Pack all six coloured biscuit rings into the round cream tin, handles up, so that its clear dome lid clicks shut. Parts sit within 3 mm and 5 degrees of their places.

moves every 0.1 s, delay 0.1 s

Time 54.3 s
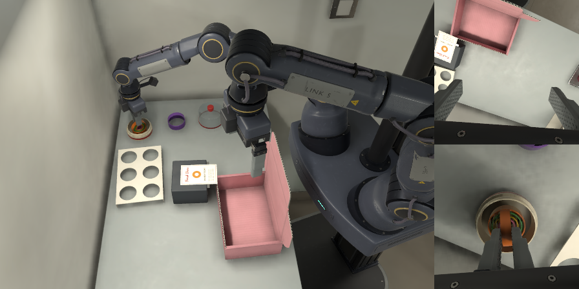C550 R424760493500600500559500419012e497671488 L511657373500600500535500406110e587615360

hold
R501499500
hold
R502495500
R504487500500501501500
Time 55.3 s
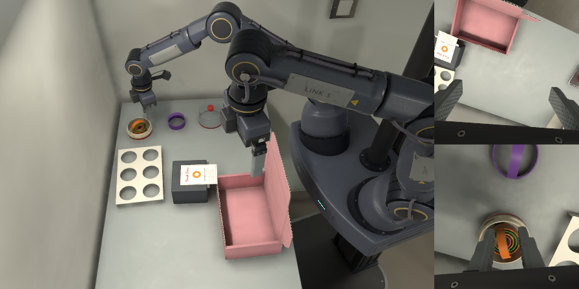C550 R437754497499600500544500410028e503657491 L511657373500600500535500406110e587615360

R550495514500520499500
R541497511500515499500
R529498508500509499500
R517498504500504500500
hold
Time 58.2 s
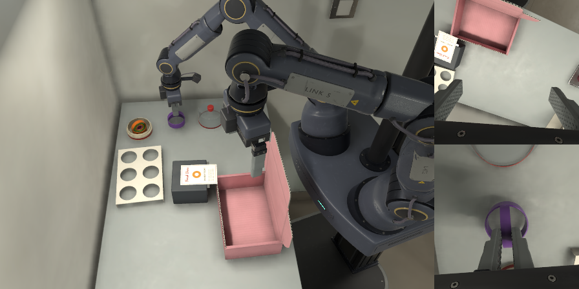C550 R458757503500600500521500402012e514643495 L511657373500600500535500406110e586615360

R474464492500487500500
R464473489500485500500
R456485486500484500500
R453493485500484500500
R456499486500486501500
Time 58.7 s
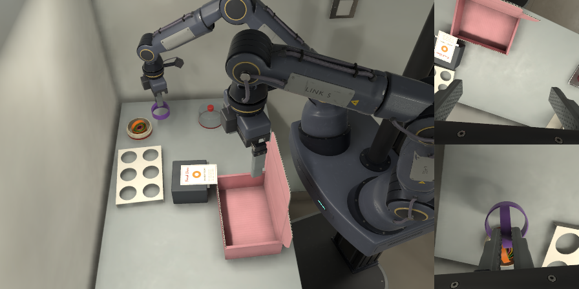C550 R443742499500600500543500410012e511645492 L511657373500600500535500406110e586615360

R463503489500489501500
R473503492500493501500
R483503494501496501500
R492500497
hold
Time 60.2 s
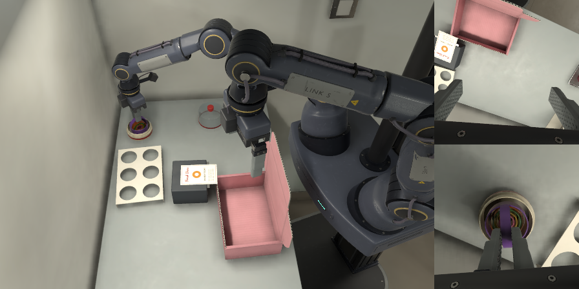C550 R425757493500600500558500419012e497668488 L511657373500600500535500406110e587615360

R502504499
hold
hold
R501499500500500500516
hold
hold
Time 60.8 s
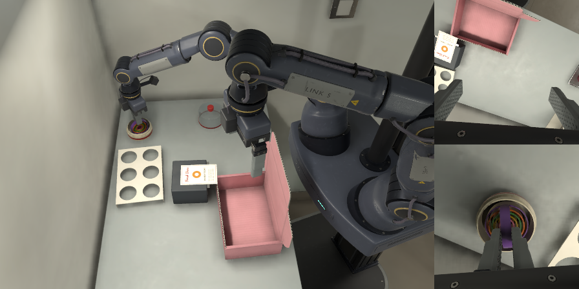C550 R425759493500600500558500419012e497670488 L511657373500600500535500406110e587615360

hold
hold
hold
R501497499
R503492499
R508486500
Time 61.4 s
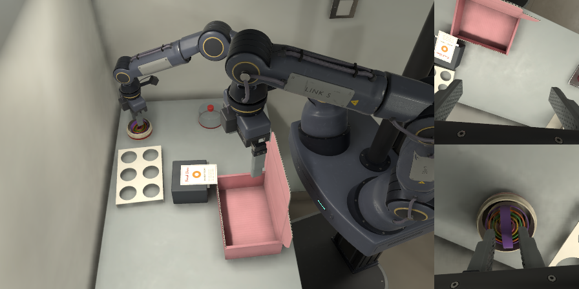C550 R425759493500600500558500419028e497670488 L511657373500600500535500406110e587615360

R521485504
R535489507
R548491509
R554493510
R555494510500501500500
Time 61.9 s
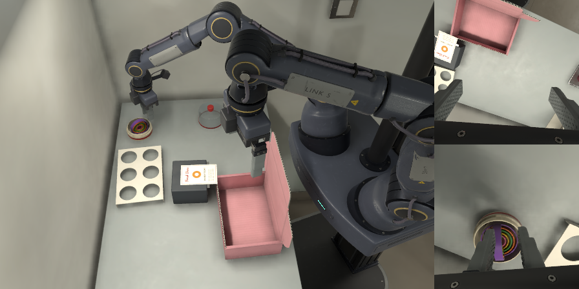C550 R437754496500600500558501419028e505654491 L511657373500600500535500406110e587615360

R554496509e528470514
R556497510500501499500
R556497510
R554497510
R555497510
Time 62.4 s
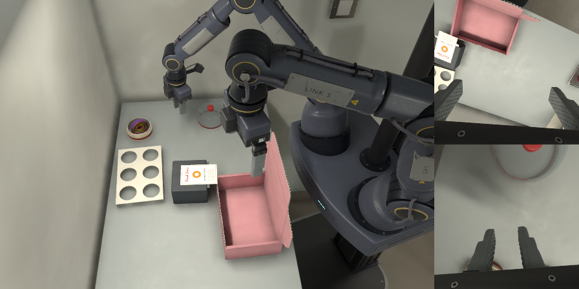C550 R465752501499600500557501418028e521637498 L511657373500600500535500406110e586615360

R555497511500501500500
R555498511
R554498510
R555498510499501499500
R555498510
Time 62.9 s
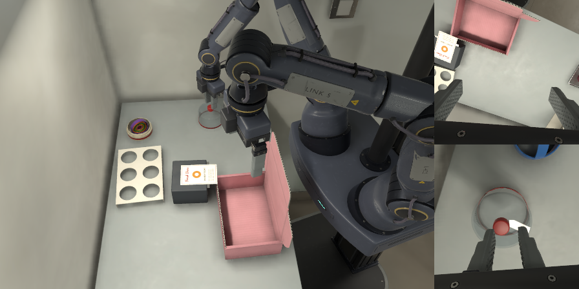C550 R493751507499600500557501418028e536627501 L511657373500600500535500406110e586615360

R554498510
R550498509
R544499508
R532499506
R522499504
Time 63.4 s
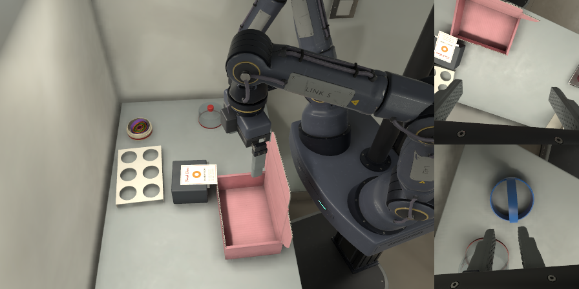C550 R519751511500600499556500417028e550621502 L511657373500600500535500406110e586615360

R511499502
hold
hold
hold
hold
R501506499
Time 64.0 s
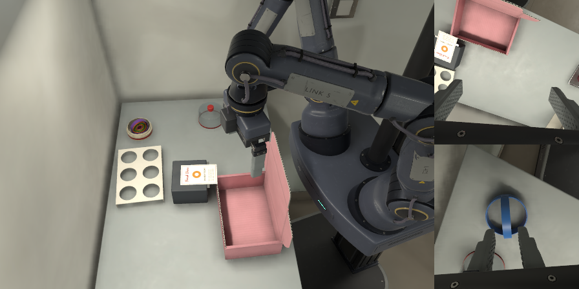C550 R524751512500600499556500417028e553620501 L511657373500600500535500406110e586615360

R501512499
R501515499501501500500
R501514500
R501512499
R501508499
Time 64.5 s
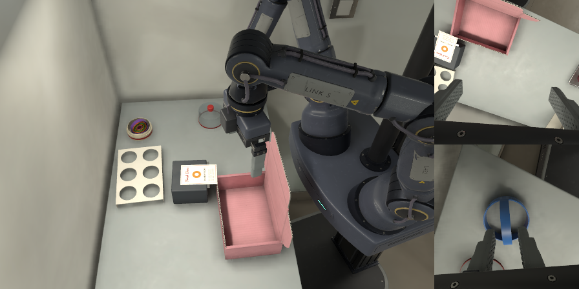C550 R524757512500600500555500417028e546623504 L511657373500600500535500406110e586615360

hold
R502500500
hold
hold
R501499499500500500472
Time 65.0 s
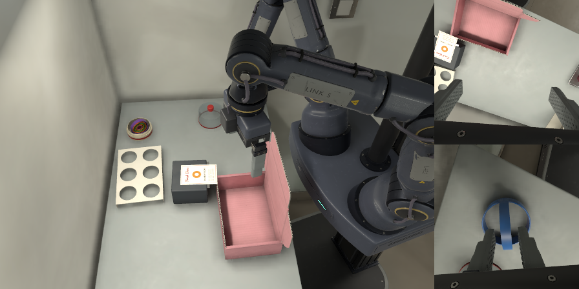C550 R525759512500600500555500417028e544625505 L511657373500600500535500406110e586615360

hold
hold
hold
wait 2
R501498500
R500489500
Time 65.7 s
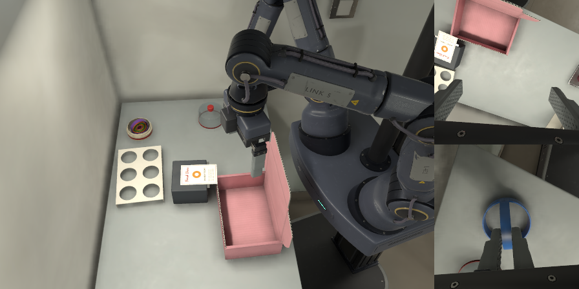C550 R525759512500600500555500417012e544625505 L511657373500600500535500406110e586615360

R498477499
R492463497
R483454496
R470455494500499500500
R459461492
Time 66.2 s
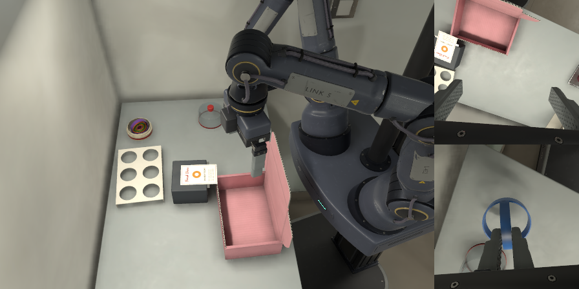C550 R521745512500600500555500417012e556618499 L511657373500600500535500406110e586615360

R451472490
R446481489
R444488488499499501500
R442493488
R444497488
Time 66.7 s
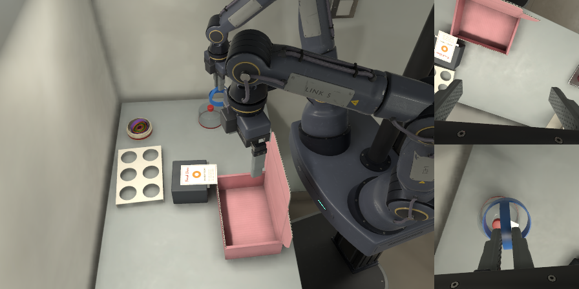C550 R495732507500600500556500417012e551619498 L511657373500600500535500406110e586615360

R444500488
R443503488500499500500
R443505488
R444507488
R444508488
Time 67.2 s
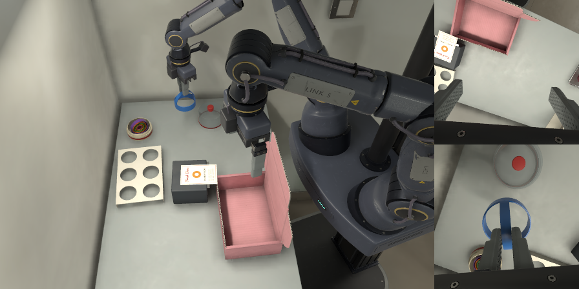C550 R465732501501600499557499418012e529630498 L511657373500600500535500406110e586615360

R444510489501499501500
R445511489
R449511489
R454510490
R466508493
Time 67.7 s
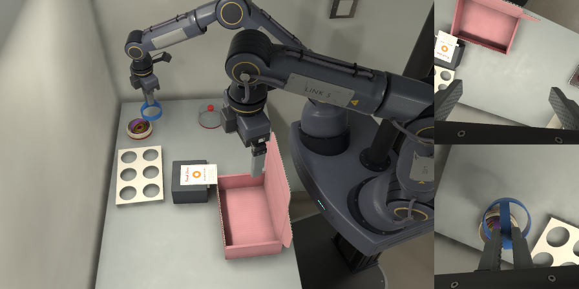C550 R435738495501600500558499419012e508650492 L511657373500600500535500406110e587615360

R479505496
R490502498
hold
hold
R502498500500500501500
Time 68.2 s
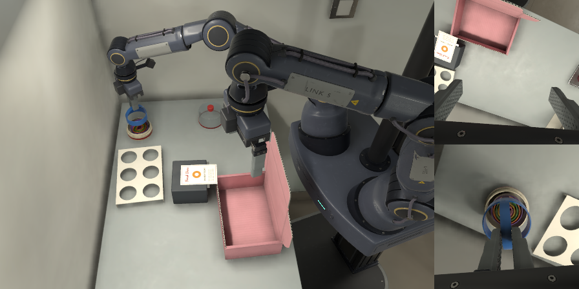C550 R424741493500600500558500419012e500662488 L511657373500600500535500406110e587615360

hold
hold
R501506499
R501513500
R502518500
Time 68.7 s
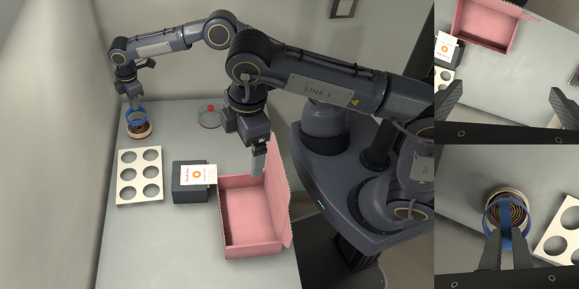C550 R424742493500600500558500419012e500662489 L511657373500600500535500406110e587615360

R502519500
R502520499
R501520499
R501517500
R501514500
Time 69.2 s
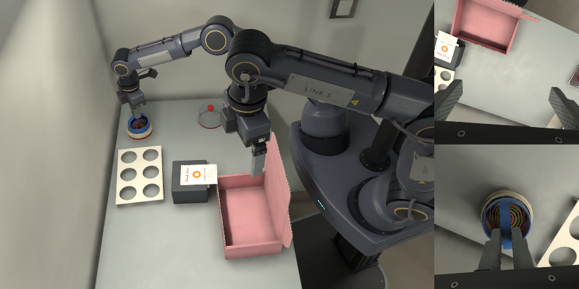C550 R425753493500600500558500419012e498666489 L511657373500600500535500406110e587615360

R501510499
R501506499
hold
R502500500
hold
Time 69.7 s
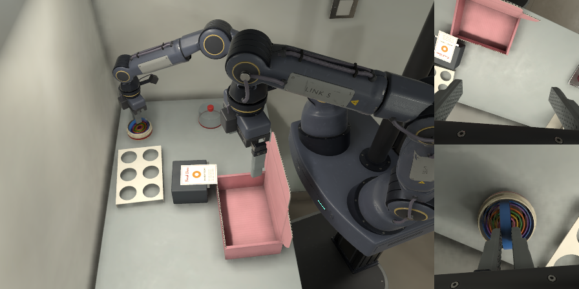C550 R424758493500600500558500419012e498669489 L511657373500600500535500406110e587615360

hold
R502499500500500500532
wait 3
R501499499
hold
hold
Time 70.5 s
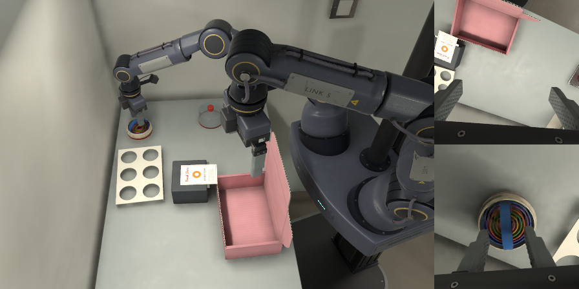C550 R425758494500600500558500419044e498669489 L511657373500600500535500406110e587615360

hold
R502495500
R504489500
R512484502500501500500
R527485505500502500500
R541488508500504500500
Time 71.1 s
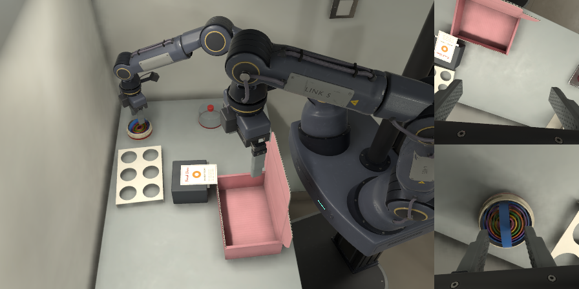C550 R426755494500600500558500418044e499665490 L511657373500600500535500406110e587615360

R549490510500505500500e527459516
R553492512500506500500
R554494512500507499500
R554495511500507499500
R555495511500507499500
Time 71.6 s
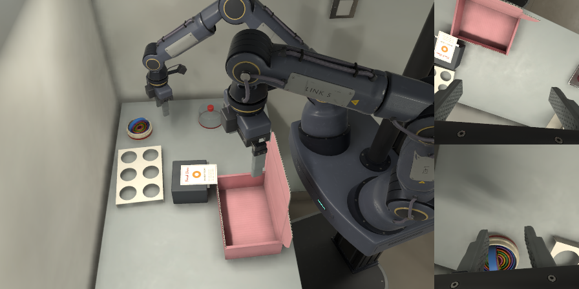C550 R450750499499600500550500413044e513644497 L511657374500600500535500406110e587615360

R554495511500507500500
R555496511500507500500
R553497511500506500500
R548497510500505499500
R537497508500503499500
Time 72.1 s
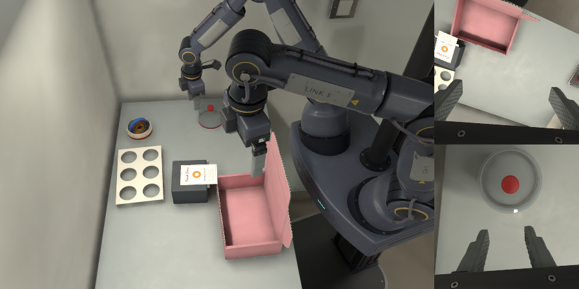C550 R478749505499600500539500408044e530631500 L511657373500600500535500406110e586615360

R527498505500502499500
R515499502
R507499501
hold
R501499500
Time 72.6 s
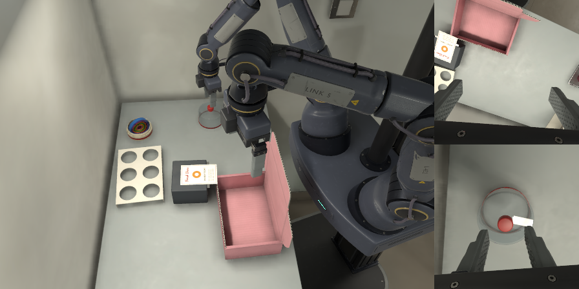C550 R490748507500600500536500407044e536627501 L511657373500600500535500406110e586615360

hold
R501503500
R501511500
R502518501
R502521501
R502518500
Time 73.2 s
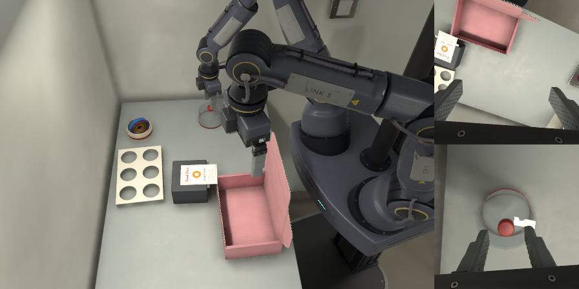C550 R490753508500600500536500407044e533629501 L511657373500600500535500406110e586615360

R501512499
R501507499
hold
hold
hold
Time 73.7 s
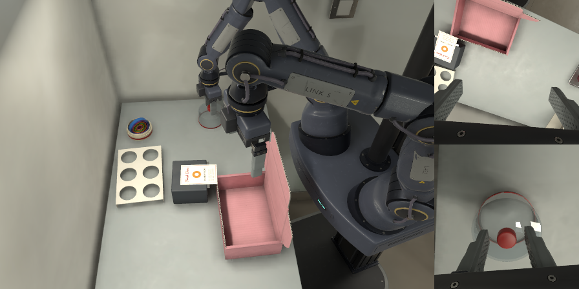C550 R490759508500600500536500407044e529632502 L511657373500600500535500406110e586615360

R501499499500500501460
R501499499500500501460
R501499500500500500460
hold
R501499499500500500471
R502499499
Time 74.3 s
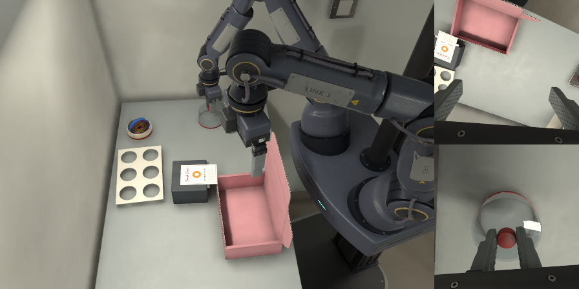C550 R490759508500600500536500407023e529632502 L511657373500600500535500406110e586615360

R501494499
R500485500
R492474498
R480465495
R467464491
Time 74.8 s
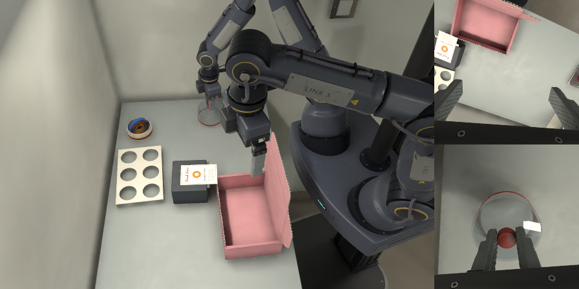C550 R489753508500600500536500407022e532630501 L511657373500600500535500406110e586615360

R457471489
R450480488
R447486487
R447491487
R447494487
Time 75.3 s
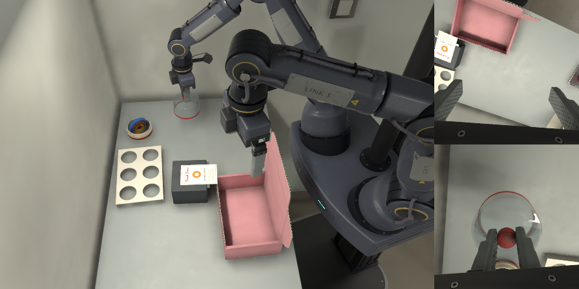C550 R466740503500600500536500407022e526632497 L511657373500600500535500406110e586615360

R446496487
R445498486
R449500487
R452501488
R462501491
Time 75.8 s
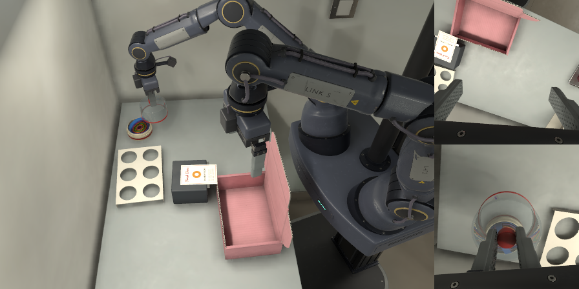C550 R437739496501600500536500407022e509648492 L511657373500600500535500406110e587615360

R474501493
R486499496
R495498498
R499498500
R501499500
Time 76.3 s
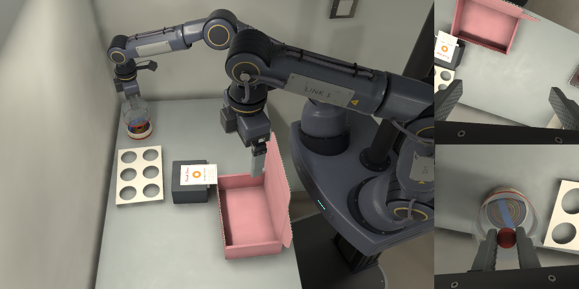C550 R425740493500600500536500407022e501660488 L511657373500600500535500406110e587615360

hold
hold
R502505500
R502512500
R502519500
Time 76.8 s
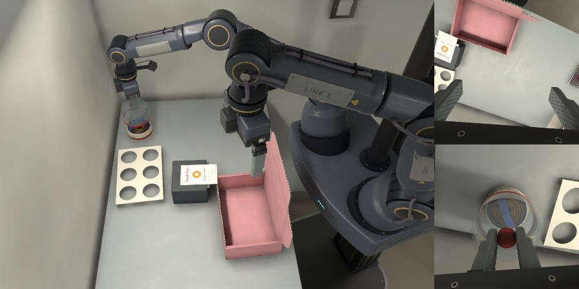C550 R425740493500600500536500407022e500661488 L511657373500600500535500406110e587615360

R501521499
R501519499
R502516500
R502512500
R501508500
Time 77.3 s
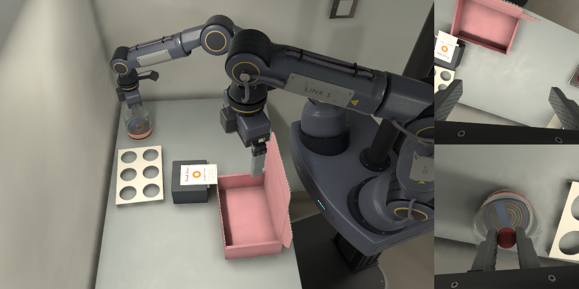C550 R425751493500600500536500407022e499665488 L511657373500600500535500406110e587615360

R501506499
R501505499
R502506499
R502508499
hold
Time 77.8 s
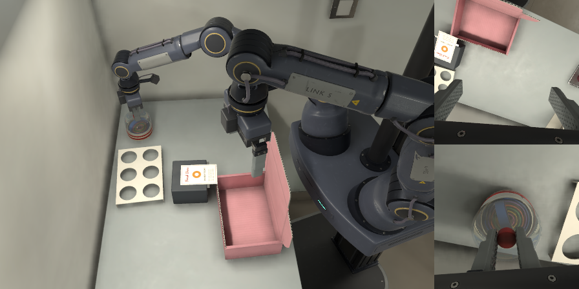C550 R425753494500600500536500407022e498667488 L511657373500600500535500406110e587615360

R502507500
R502503500
R502499500
R502497500
R502495500
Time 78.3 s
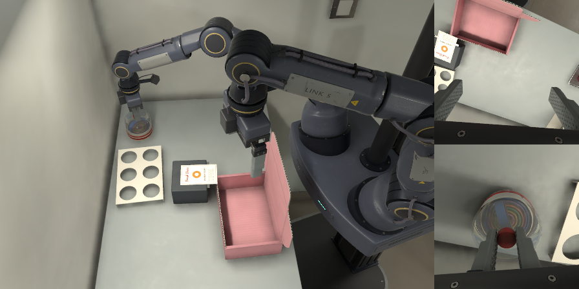C550 R425754493500600500536500407022e498667488 L511657373500600500535500406110e586615360

hold
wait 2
R501497499
hold
R501499499
R501501499
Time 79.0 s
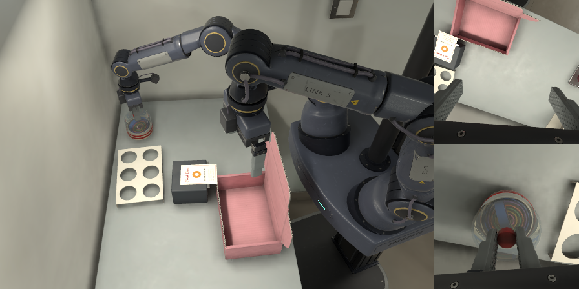C550 R425753494500600500536500407022e498666488 L511657373500600500535500406110e587615360

hold
R502500500
hold
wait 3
R502499500500500500528
hold
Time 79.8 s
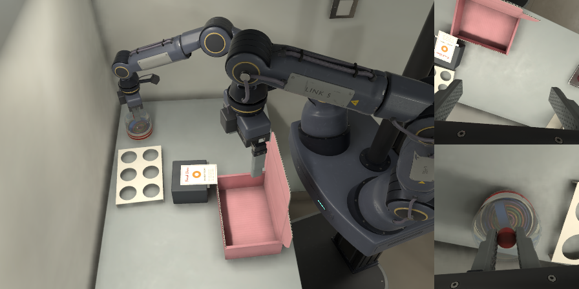C550 R425754493500600500536500407022e498667488 L511657373500600500535500406110e587615360

hold
hold
R501499499
hold
R501494499
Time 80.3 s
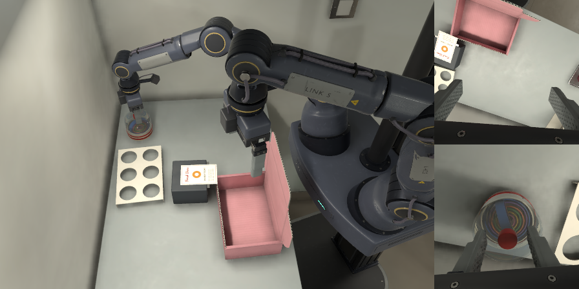C550 R425754494500600500536500407050e498667488 L511657373500600500535500406110e587615360

R502485499
R508474498
R518465497
R527460496
R531459495
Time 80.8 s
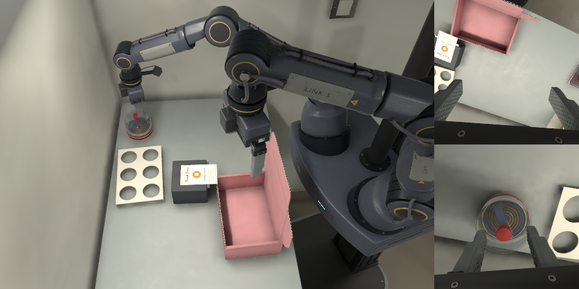C550 R429743493500600500536500407050e502658488 L511657373500600500535500406110e587615360

R529465495
R521476496
R513487498
R506494499
hold
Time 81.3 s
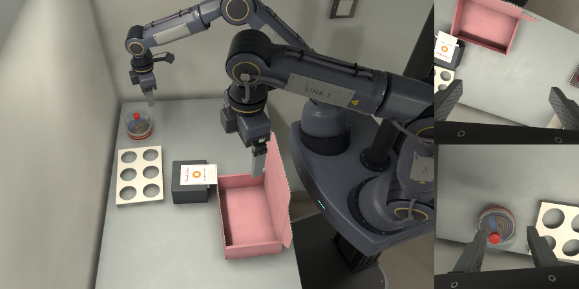C550 R440730491500600500536500407050e512642489 L511657373500600500535500406110e586615360

hold
hold
hold
hold
hold
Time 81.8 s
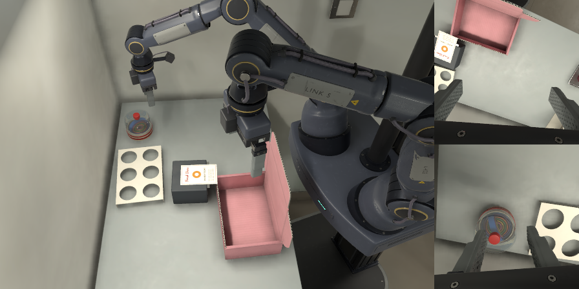C550 R440730491500600500536500407050e513642489 L511657373500600500535500406110e586615360

hold
hold
hold
hold
hold
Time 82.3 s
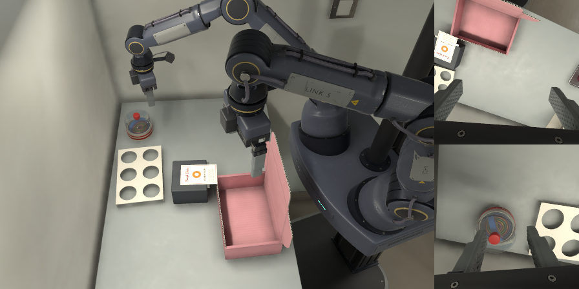C550 R440730491500600500536500407050e513642489 L511657373500600500535500406110e587615360

done
